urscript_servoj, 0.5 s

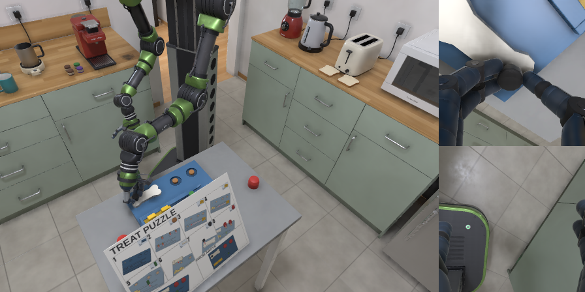R joints 1 -30 95 30 -62 55, 278 -205 721, 32 -22 -92, 21 -93 29, 126, tips 0 -75 146, 12 74 147, -12 74 147. L joints -7 20 79 -12 -60 -162, 653 175 917, 0 0 -100, 99 16 0, 19, tips 0 19 145, 12 -18 147, -12 -17 147. Torso joints 727. Base. Camera 1088 694 1826, -65 -27 -71, -43 90 4
servoj([0.0138, -0.5232, 1.6601, 0.5168, -1.0810, 0.9674]) # right
rq_move(0) # right
set_thumb([0.000, -0.075, 0.146]) # right
set_index([0.012, 0.074, 0.147]) # right
set_middle([-0.012, 0.074, 0.147]) # right
servoj([-0.1165, 0.3414, 1.3761, -0.2110, -1.0465, -2.8203]) # left
rq_move(216) # left
set_thumb([0.000, 0.019, 0.145]) # left
set_index([0.012, -0.018, 0.147]) # left
set_middle([-0.012, -0.017, 0.147]) # left
set_torso([0.727])
set_base([0.000, 0.000, 0.0000])

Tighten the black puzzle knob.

servoj([0.0133, -0.5225, 1.6594, 0.5164, -1.0812, 0.9683]) # right
servoj([-0.1958, 0.4718, 1.1747, -0.6672, -1.4443, -1.8463]) # left
rq_move(200) # left
set_thumb([0.000, 0.023, 0.145]) # left
set_index([0.012, -0.023, 0.147]) # left
set_middle([-0.012, -0.022, 0.147]) # left
set_base([0.000, 0.000, 0.0002])
